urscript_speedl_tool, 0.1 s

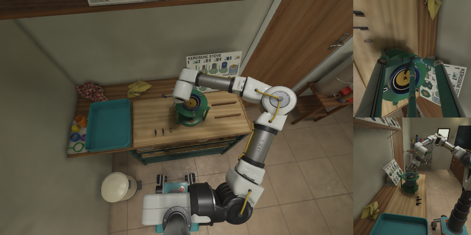R -1 800 530, -9 88 46, 45 -38 81, 1, tips 0 -10 199, 4 3 199, -4 3 199. Base. Camera 1044, 0 90 44, 100 0 0

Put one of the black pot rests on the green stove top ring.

speedl(in_tool([-0.003, 0.057, 0.028, 0.03, -0.02, -0.20]), a=5)
rq_move(235)
set_thumb([0.000, 0.000, 0.000])
set_index([0.000, 0.000, 0.000])
set_middle([0.000, 0.000, 0.000])
set_base([0.000, 0.000, 0.00])
